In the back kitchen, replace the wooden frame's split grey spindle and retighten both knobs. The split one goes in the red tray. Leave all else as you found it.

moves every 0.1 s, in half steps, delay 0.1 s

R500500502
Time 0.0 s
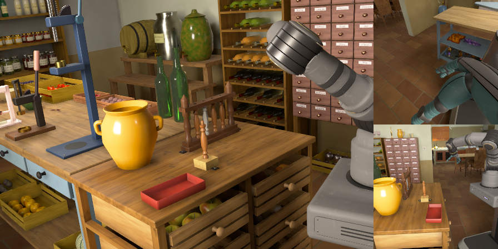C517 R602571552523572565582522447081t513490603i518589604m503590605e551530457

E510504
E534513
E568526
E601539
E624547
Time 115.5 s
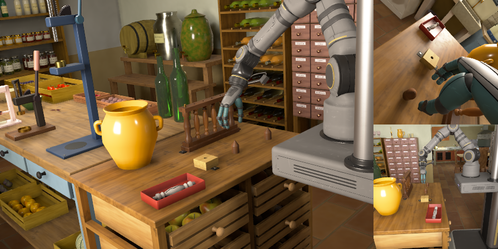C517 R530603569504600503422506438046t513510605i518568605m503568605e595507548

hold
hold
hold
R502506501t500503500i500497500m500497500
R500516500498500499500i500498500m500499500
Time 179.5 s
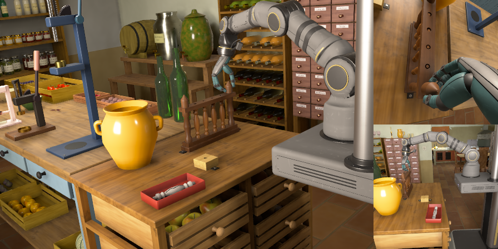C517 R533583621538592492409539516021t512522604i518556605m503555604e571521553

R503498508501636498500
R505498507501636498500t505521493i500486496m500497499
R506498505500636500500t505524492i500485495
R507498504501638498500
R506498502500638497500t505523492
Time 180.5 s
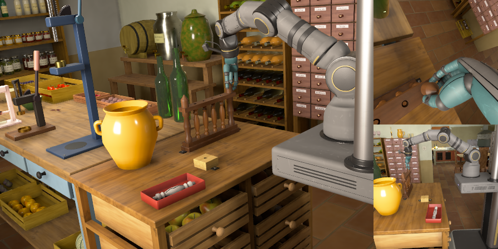C517 R534583621473592470559540570021t512522604i518556605m503554604e558520541

R504498495498636499500
R502498494498638499500t505520494i499486496
R502500494500638500500t505519494
R500500494498638499500i499487496m501497499
R500500494500638500500t506518495
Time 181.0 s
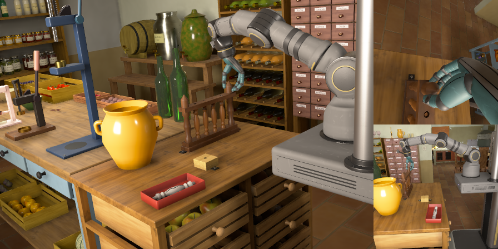C517 R533583621461592508590539483021t512522604i518557606m503555604e555528546

R497500495499638502500t506517495
R498500496499630502500t506518494i499486496
R498500499497590500500
R500500500497546500500t504519494
Rt504521493i499484495m500496498
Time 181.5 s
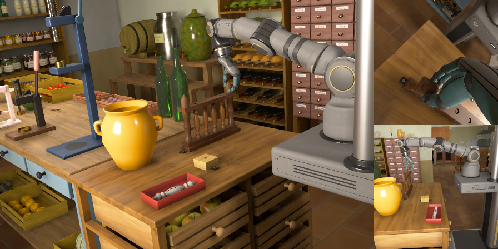C517 R533583621479592532550539422021t513522604i518557606m503555604e559535553

hold
hold
R503498500502498501500t504516495i499488496m500497499
Rt501506499i500496499m500499500
R503498500502496501500t500499500i500501500m500501500
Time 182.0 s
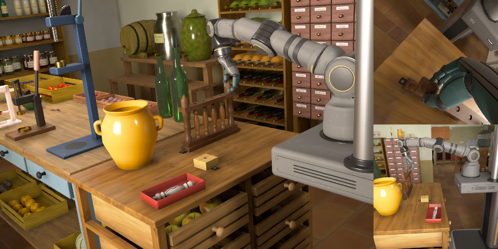C517 R533583621479592533549539422021t513522604i518557605m503554604e559535553

R503498503500494500500t500499500i500502500m500502500
R503496503500480500500t500499500i500502500m500503500
R503496503500462500500t501499500i500502500m500503500
R505496504502426501500t501496500i500504500m500504500
R503498505500394500500e481478467
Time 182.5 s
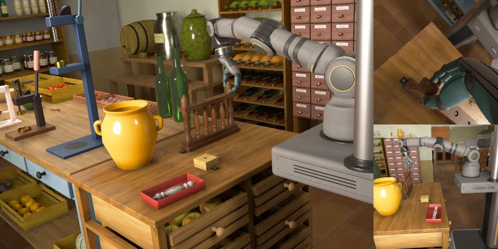C517 R534583621472592527565539435028t513519605i518560605m503558604e558533551

R505498507500372500500t500497500i500502500
R503498508500364500500m500502501
R503498508500362500500t499500500
R499498507500360500500
R496500507500360500500m501501500
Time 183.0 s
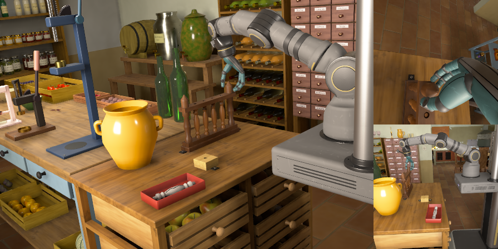C517 R534582622463592487587540530033t513516605i518562605m503561605e556525544

R495500506500362500500e511466481
R496500507500362500500e516470488
R495498506500362500500
R495498503500362500500
R493500502502362501500
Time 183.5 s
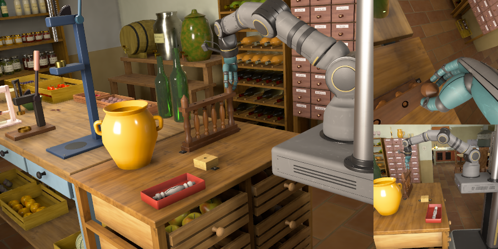C517 R533582622489592462526540588033t513516605i518562605m504562605e560519542

R493500499502362501500
R493500499500362500500
R494498498500362500500
R495498496500362500500
R497498495499362502500
